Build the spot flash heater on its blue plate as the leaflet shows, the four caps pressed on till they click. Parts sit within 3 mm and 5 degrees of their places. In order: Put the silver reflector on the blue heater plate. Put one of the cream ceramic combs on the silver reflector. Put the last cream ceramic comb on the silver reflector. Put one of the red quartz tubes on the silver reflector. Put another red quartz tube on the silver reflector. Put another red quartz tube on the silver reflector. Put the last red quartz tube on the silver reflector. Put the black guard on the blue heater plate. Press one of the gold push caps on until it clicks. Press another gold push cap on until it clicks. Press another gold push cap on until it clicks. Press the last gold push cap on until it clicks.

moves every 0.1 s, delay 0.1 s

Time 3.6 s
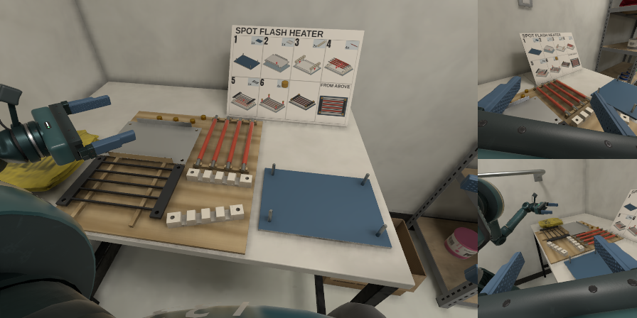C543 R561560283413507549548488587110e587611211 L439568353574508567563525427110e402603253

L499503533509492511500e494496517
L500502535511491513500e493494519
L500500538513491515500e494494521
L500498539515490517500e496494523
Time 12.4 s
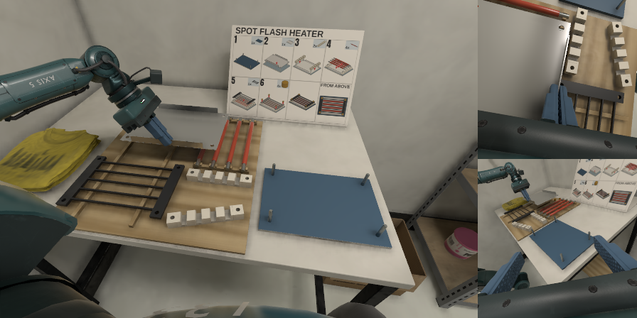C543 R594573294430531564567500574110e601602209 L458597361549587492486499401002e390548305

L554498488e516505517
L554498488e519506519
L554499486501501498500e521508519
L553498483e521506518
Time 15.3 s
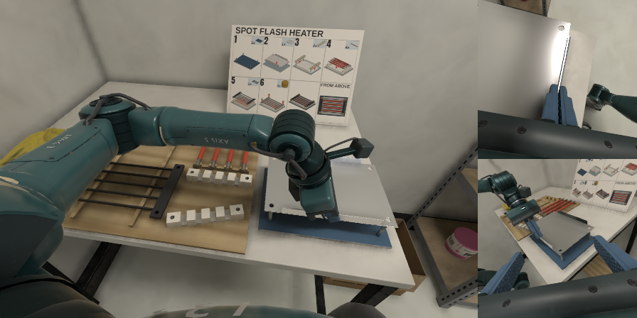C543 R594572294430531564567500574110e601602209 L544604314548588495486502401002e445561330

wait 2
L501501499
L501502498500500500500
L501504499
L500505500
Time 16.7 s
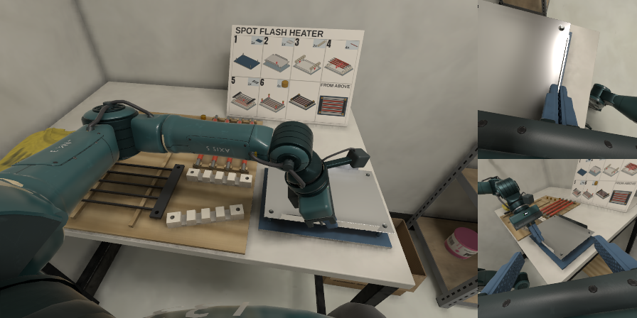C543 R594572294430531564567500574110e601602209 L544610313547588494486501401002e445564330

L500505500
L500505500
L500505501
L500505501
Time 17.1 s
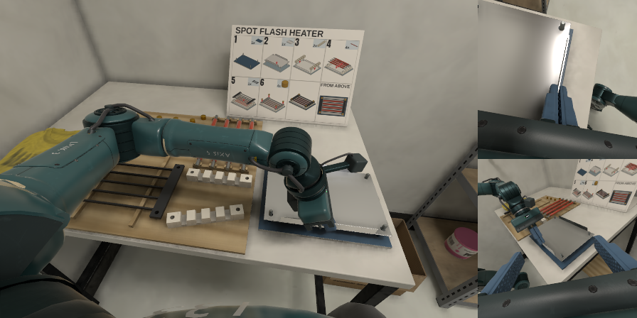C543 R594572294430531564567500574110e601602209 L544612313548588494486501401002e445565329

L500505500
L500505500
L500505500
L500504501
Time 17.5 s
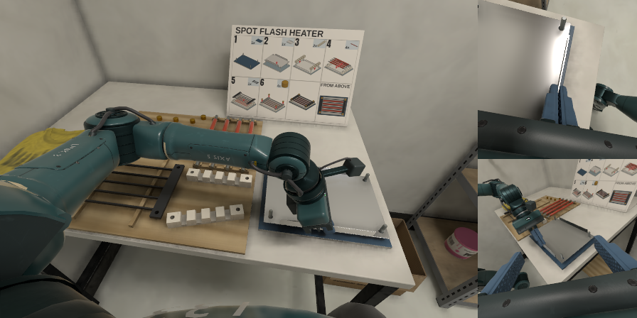C543 R594572294430531564567500574110e601602209 L544614313547588494486501401002e445566329

L500504501
L500505500
L500505500
L500504500
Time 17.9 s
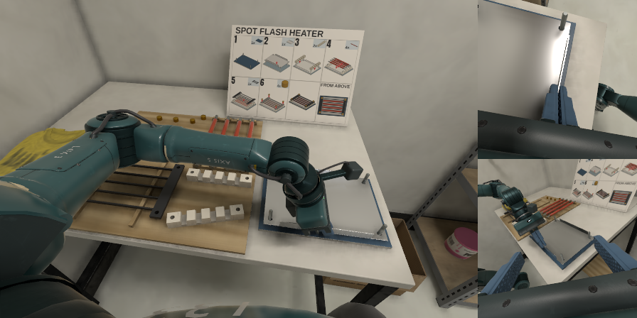C543 R594572294430531564567500574110e601602209 L544617313547588494486501401002e445567328

L500502501
hold
hold
L500499500
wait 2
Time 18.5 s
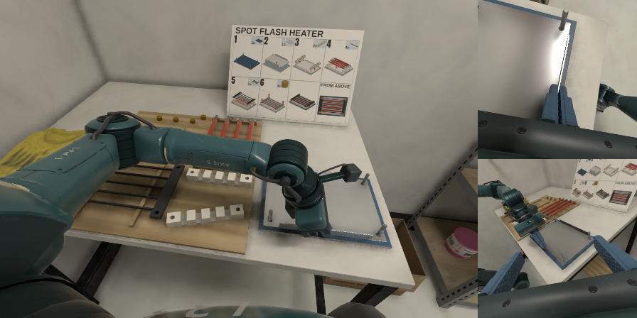C543 R594572294430531564567500574110e601602209 L544617313548588494486501401002e444568328

hold
L500500500500500500514
hold
hold
hold
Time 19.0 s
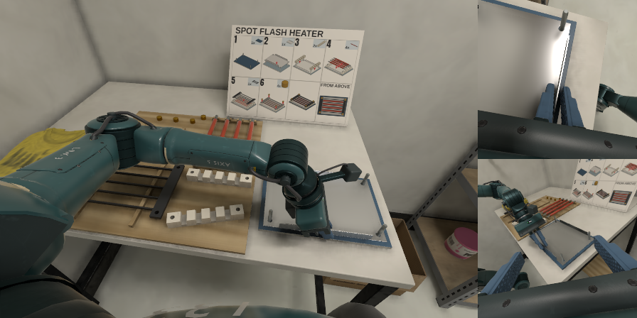C543 R594572294430531564567500574110e601602209 L544617313548588494486501401016e444568328

L500498500
L500490500
L499479501
L495467503
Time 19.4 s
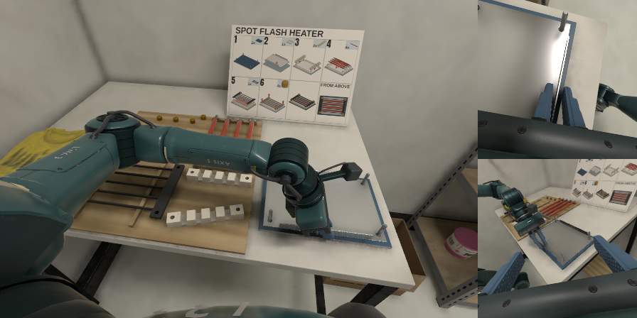C543 R594572294430531564567500574110e601602209 L544615313548588494486501401016e444566329

L486464508500500501520
L473472517
L462485525500500501500
L456495528500500502500
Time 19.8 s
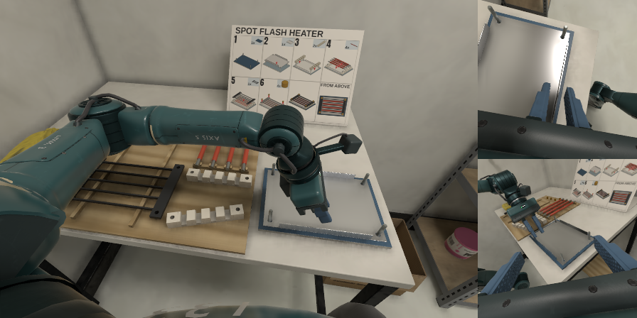C543 R594572294430531564567500574110e601602209 L536602318547588494486501401033e434559329

L455499529
L455502529500500502500
L455502529
L455501529500500502500
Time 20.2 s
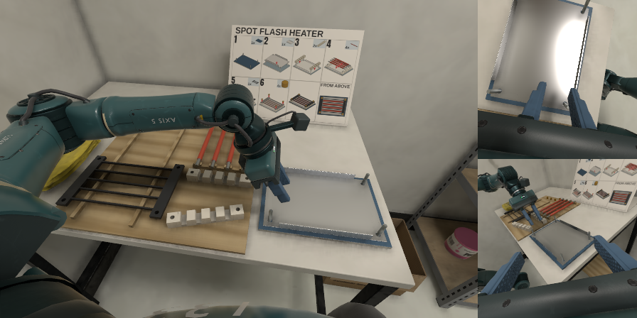C543 R594572294430531564567500574110e602602209 L517601330545589494486501401036e416556324

L455500529e468488484
L455501529500500502500
L456502529500500502500
L458504527500500502500
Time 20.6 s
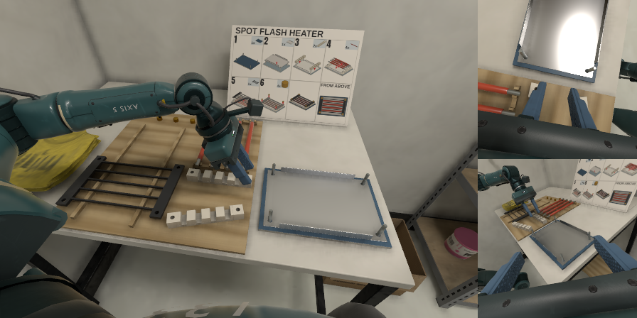C543 R594572294430531564567500574110e601602209 L497601342544590494486500401036e403552317

L466507522
L480513512
L493514505
hold
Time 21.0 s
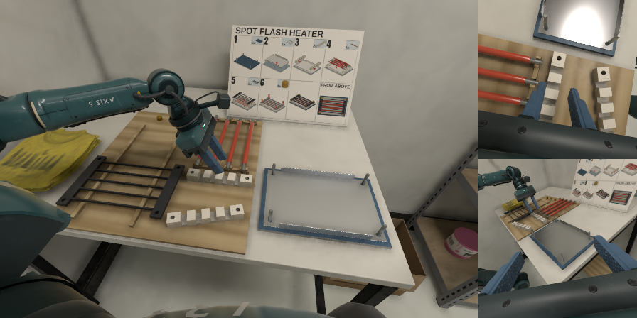C543 R594573294430531564567500574110e601602209 L485605349543590493486500401036e399552313

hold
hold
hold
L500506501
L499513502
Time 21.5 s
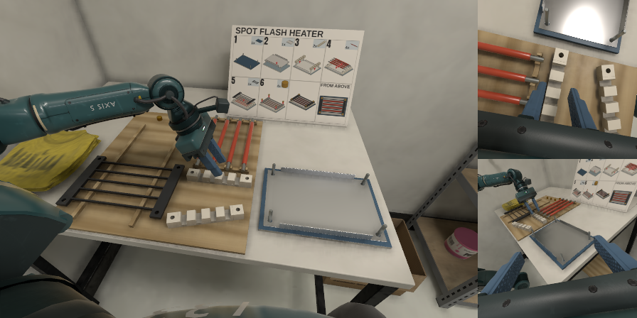C543 R594573294430531564567500574110e601602209 L485606350543590494486500401036e399553313

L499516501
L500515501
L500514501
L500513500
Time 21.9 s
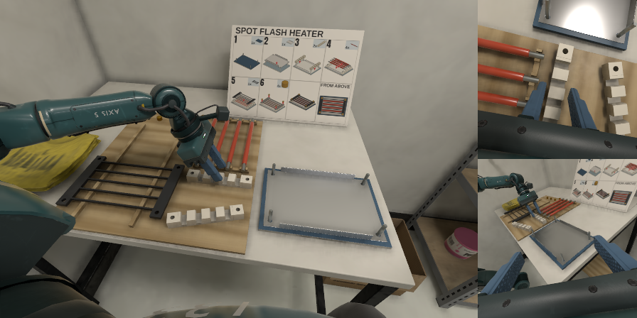C543 R594573294430531564567500574110e601602209 L485613350543590494486500401036e399554314

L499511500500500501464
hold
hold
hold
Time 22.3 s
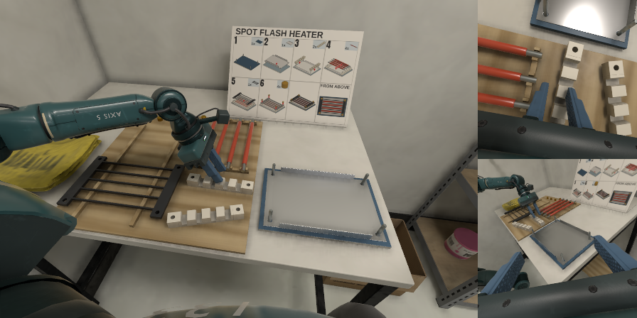C543 R594573294430531564567500574110e601602209 L485613350543590493485499401019e400555314

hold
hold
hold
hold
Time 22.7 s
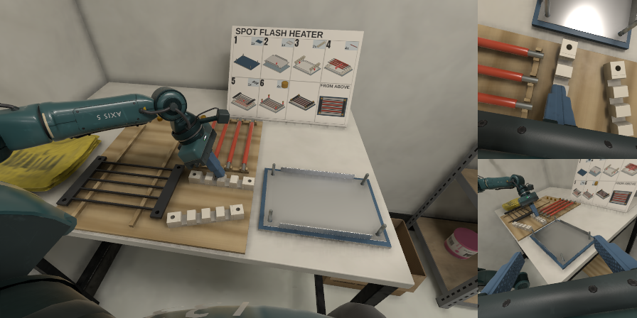C543 R594573294430531564567500574110e601602209 L485613350543590493485499401000e400555314

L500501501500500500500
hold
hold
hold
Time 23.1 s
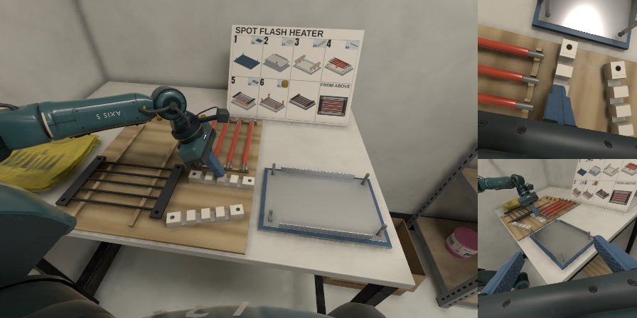C543 R594572294430531564567500574110e602602209 L485613350543590493485499401000e400555314

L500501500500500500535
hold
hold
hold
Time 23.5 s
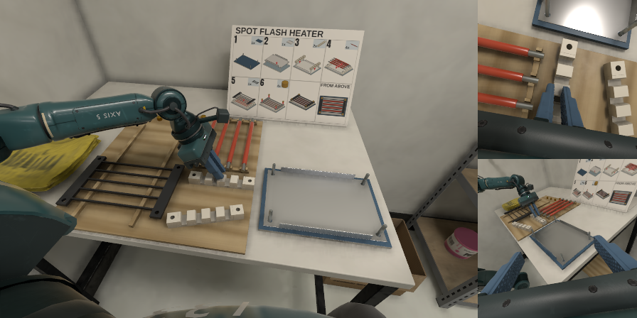C543 R594572294430531564567500574110e602602209 L485613350543590493485499401021e400555314

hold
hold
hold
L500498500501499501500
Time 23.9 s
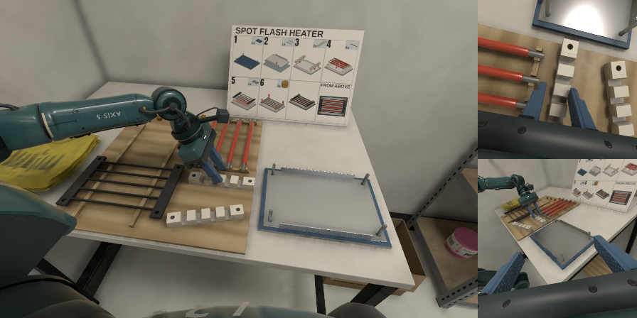C543 R594572294430531564567500574110e601602209 L485613350543590493485499401035e400555314

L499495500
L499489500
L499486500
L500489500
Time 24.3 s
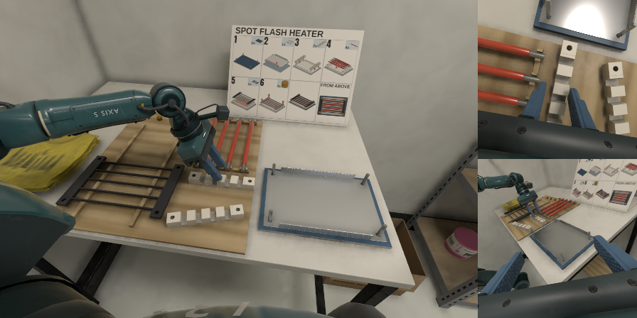C543 R594572294430531564567500574110e601602209 L485609350542590494486500401035e399553313

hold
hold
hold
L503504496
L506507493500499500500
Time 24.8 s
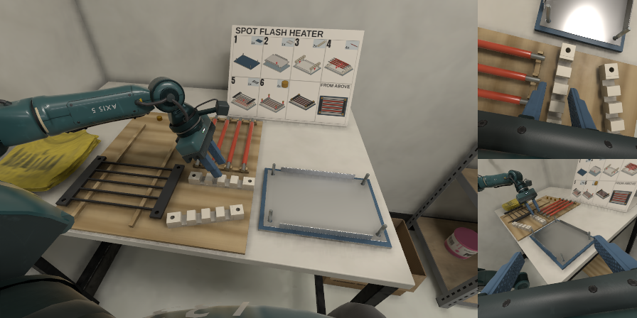C543 R594572294430531564567500574110e601602209 L485608350542590494486500401035e399553313

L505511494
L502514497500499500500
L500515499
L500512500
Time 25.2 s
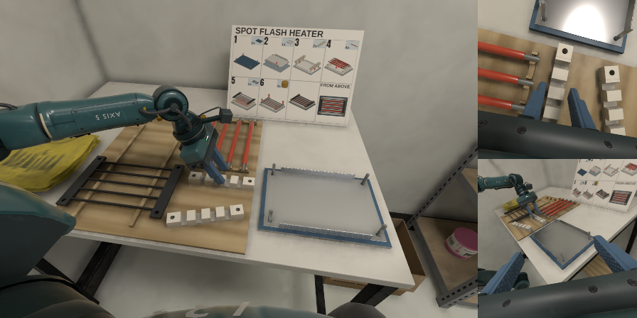C543 R594572294430531564567500574110e601602209 L487613348542591495488500401035e400555314

L500507500
hold
hold
L500500500500500500465
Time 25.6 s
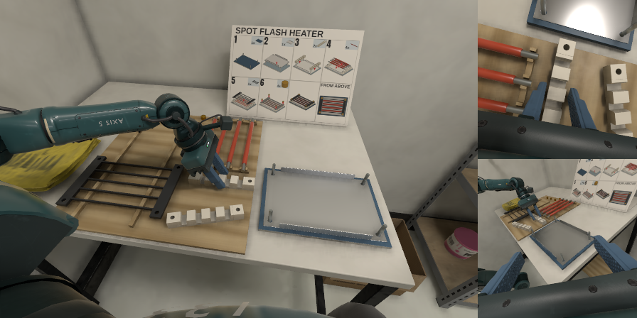C543 R594572294430531564567500574110e601602209 L486616348542591495488500401035e400556313

hold
hold
hold
hold
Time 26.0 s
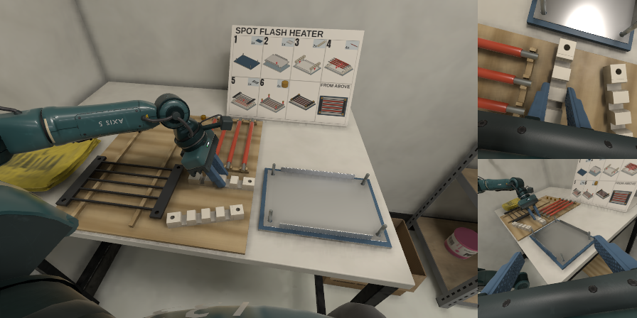C543 R594573294430531564567500574110e601602209 L486616348542591495488500401026e400556313

hold
L500491500
L501480500
L504466500500498500500
L509460498500495500500
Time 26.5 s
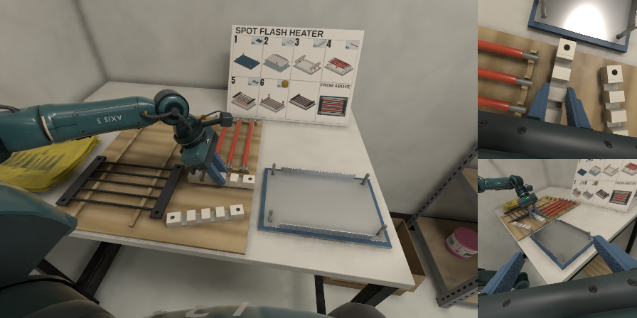C543 R594572294430531564567500574110e601602209 L487610348542591495488500401026e400554314

L521469496500489500500
L532484494500484500500
L537494493499482499500
L537497492499482499500e524502516
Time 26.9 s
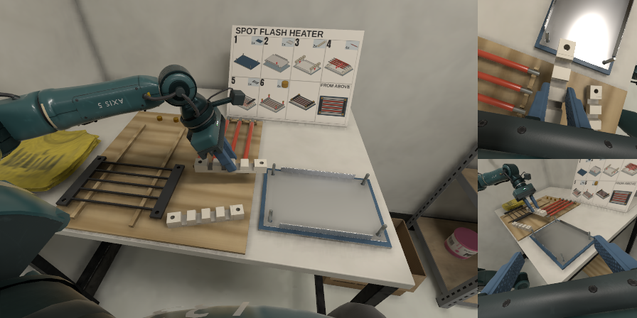C543 R594573294430531564567500574110e601602209 L497599346542591503506500400026e406553319

R500500500 L537499492499482499500
L537499493500482499500
L537499493500481499500
L537499493499481500500
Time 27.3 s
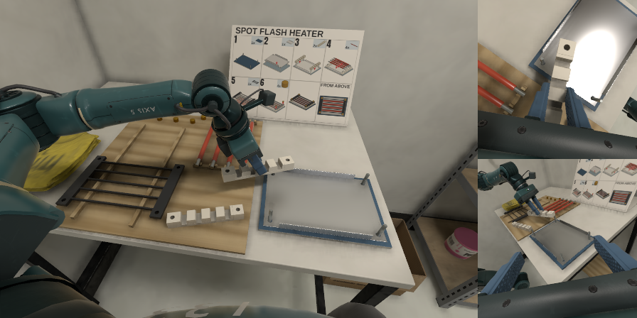C543 R594573294430531564567500574110e601602209 L513599343540591514532500405026e419555326

L536499493499481500500
L536499493499482500500
L536499492500482499500
L536500492500481499500
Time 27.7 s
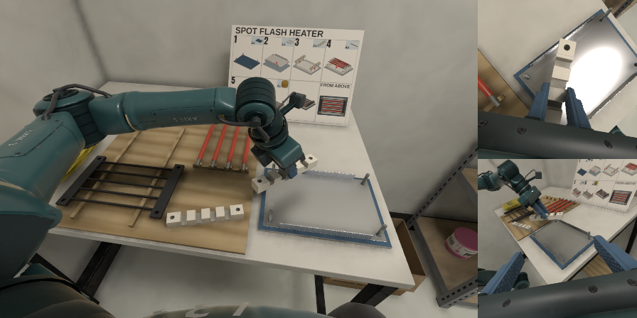C543 R594572294430531564567500574110e602602209 L528599341534591524557500417026e438557330

L535500492499481500500
L535499492499482500500
L536499492500482500500
L535500492500482499500
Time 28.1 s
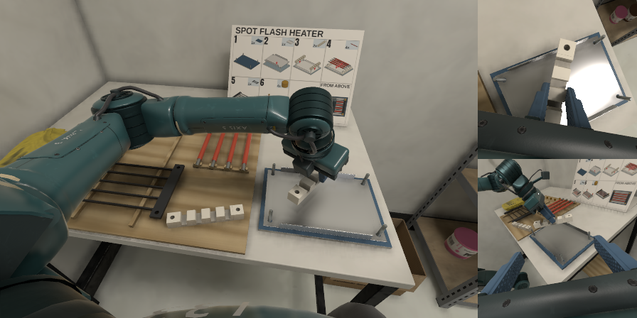C543 R594573294430531564567500574110e601602209 L543599338527591532577500436026e459558330

L535500492499482499500
L535500492499482500500
L535499492500481500500
L535499492500482500500
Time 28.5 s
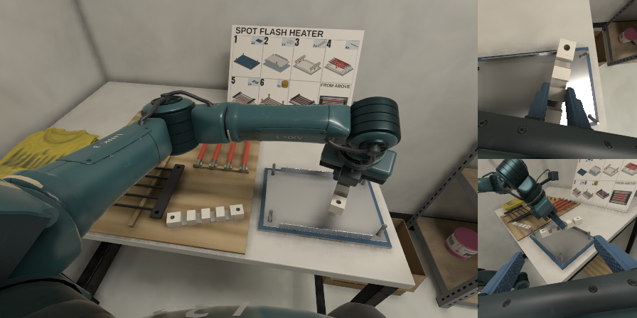C543 R594573294430531564567500574110e602602209 L559600335517591538591500459026e479558325

L534499492500483500500
L530501492500484500500
L521506494500489500500
L511510498500495499500
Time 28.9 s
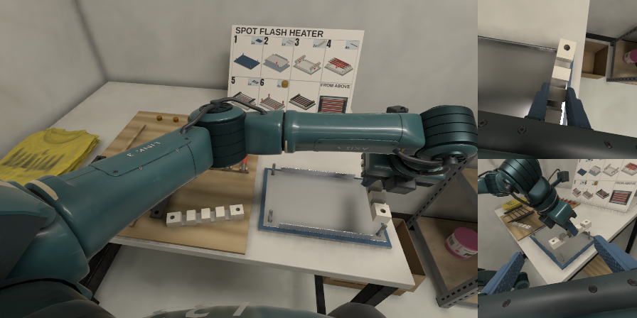C543 R594573294430531564567500574110e601602209 L572600332506591542599501483026e495556316

L504508500500498499500
hold
hold
hold
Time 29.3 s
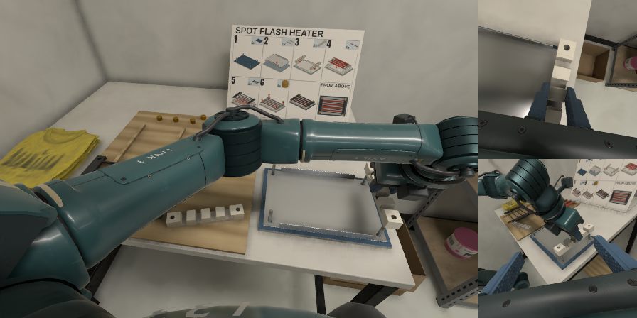C543 R594573294430531564567500574110e601602209 L574602331506590542599500486026e497557315

hold
L500500501501500501500
L499502502502500502500
L499503502
L500505501
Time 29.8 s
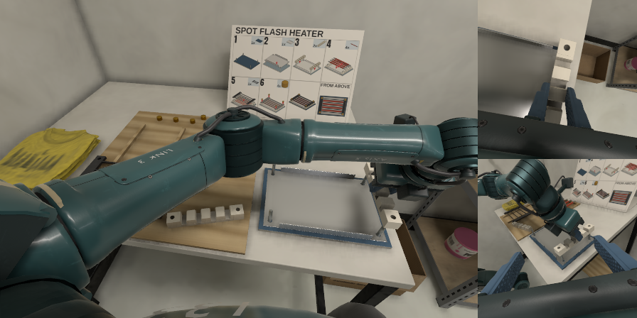C543 R594573294430531564567500574110e601602209 L573603332504590544599502486026e497557314

L500505500
L500505500
L500505500
L500506500
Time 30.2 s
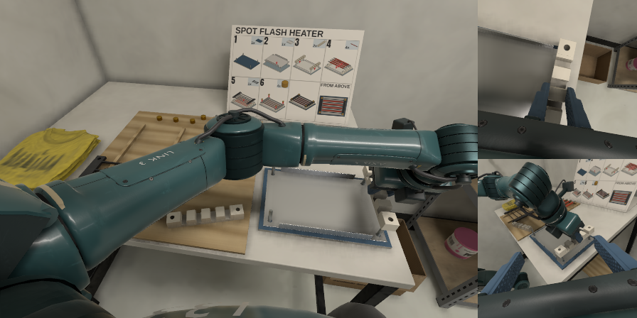C543 R594573294430531564567500574110e601602209 L573605332504590544599502486026e497558314

L500505500
L500505500
L500505500
L500506500
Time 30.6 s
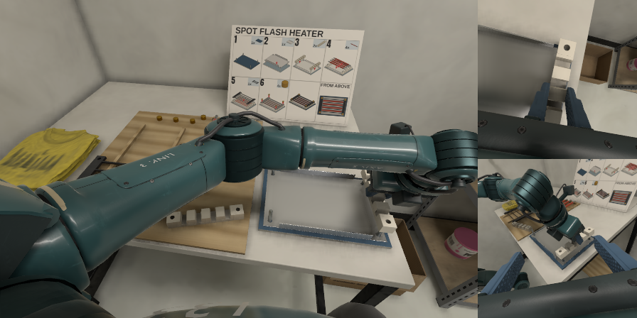C543 R594573294430531564567500574110e601602209 L573608332504590544599502486026e497559314

L500505499
L500505499
L500505500
L500505500
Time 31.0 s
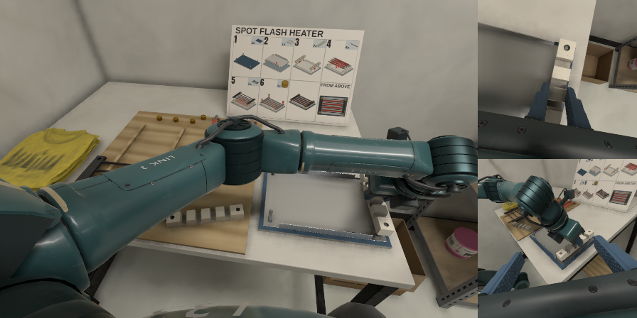C543 R594573294430531564567500574110e601602209 L573610332504590544599502486026e497561313

L500505500
L500505500
L500505500
L500505500
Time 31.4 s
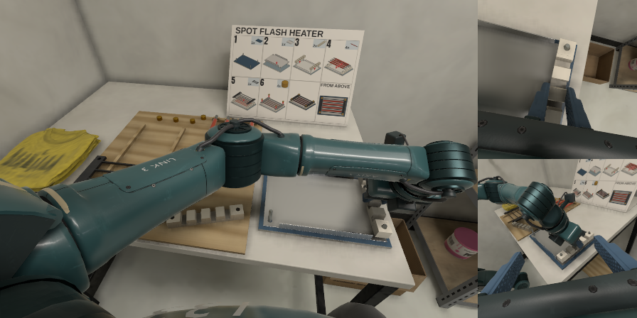C543 R594573294430531564567500574110e601602209 L573613332504590544599502486026e497562313

L500506500
L500505499
L500503499
L500500500
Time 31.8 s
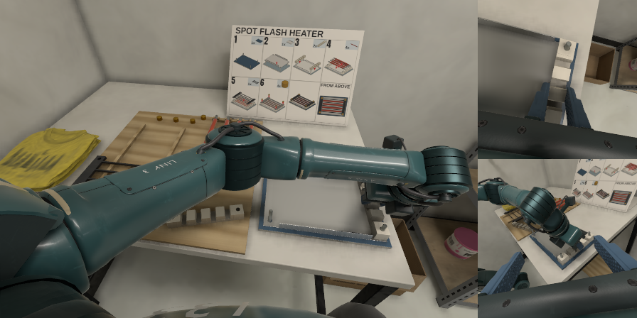C543 R594573294430531564567500574110e601602209 L573614332504590544599502486026e497562313

hold
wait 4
L500500500500500500510
L500500499500500500509
hold
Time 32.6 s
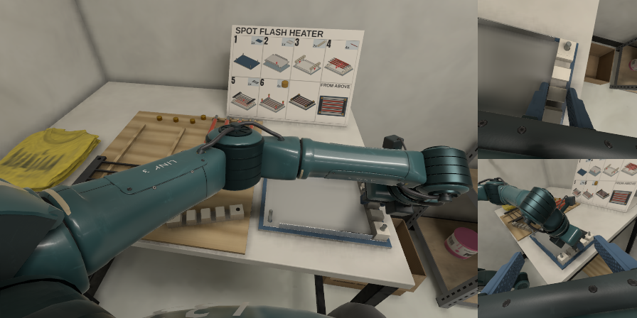C543 R594573294430531564567500574110e601602209 L573614332504590544599502486035e497562313

hold
L500497500
L500489500
L497478500500501500500
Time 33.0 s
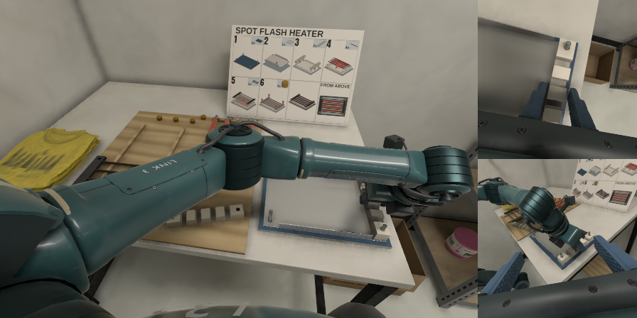C543 R594573294430531564567500574110e601602209 L573612332504590544599502486035e497561313

L489469500500504500500
L478469499500508500500
L465481497500513500500
L457493496499517500500
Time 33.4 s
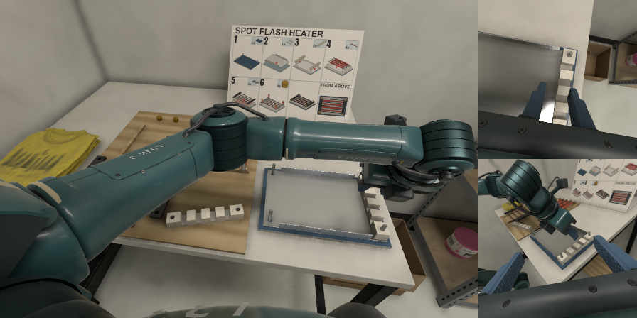C543 R594573294430531564567500574110e601602209 L565601331509590543597502475035e487558321

L453500496499519501500
L453501496499519501500
L453501495500518501500
L452501495500518501500
